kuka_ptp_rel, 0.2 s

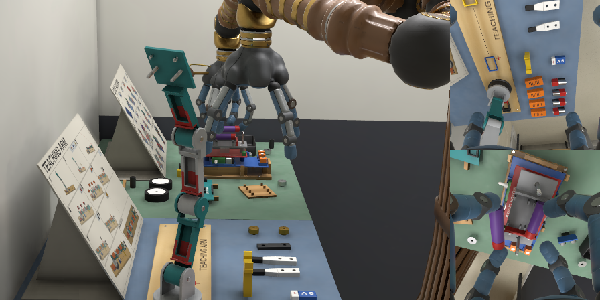R joints -39 103 110 123 -88 -68 32, 551 -350 154, 2 4 -100, -43 -90 -5, 77, tips 0 -54 178, 44 0 176, 0 43 176, -54 4 179. L joints 75 88 -81 135 95 -98 99, 480 332 287, 0 0 -100, -78 -63 0, 195, tips 0 110 179, 110 0 179, 0 -110 179, -110 0 179. Torso joints 390. Base. Camera 506 1751 652, 2 -96 -27, -100 -2 2

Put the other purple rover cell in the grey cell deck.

R: PTP_REL {A1 1.35, A2 -0.68, A3 -0.36, A4 -0.70, A5 -0.29, A6 -0.23, A7 5.25}
R: GRIP(62.3)
